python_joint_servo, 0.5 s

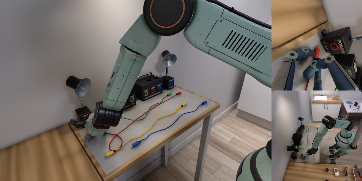R joints -37 50 98 60 -31 24, 567 327 16, 72 5 -69, 40 -84 37, 22, tips 0 -15 141, -18 -11 95, -16 15 145. Torso joints 279. Base. Camera -32 488 494, 73 -51 -46, -60 -80 -6
arm.servo_j([-0.642, 0.873, 1.704, 1.053, -0.542, 0.413])
arm.gripper.move(0.022)
arm.move_thumb(0.000, -0.015, 0.141)
arm.move_index(-0.018, -0.011, 0.095)
arm.move_middle(-0.016, 0.015, 0.145)
torso.move(0.279)
base.move(0.000, 0.000, 0.000)

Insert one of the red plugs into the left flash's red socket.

arm.servo_j([-0.640, 0.882, 1.693, 1.051, -0.539, 0.418])
arm.gripper.move(0.015)
arm.move_thumb(0.000, -0.015, 0.140)
arm.move_index(-0.017, -0.011, 0.095)
arm.move_middle(-0.008, -0.002, 0.142)
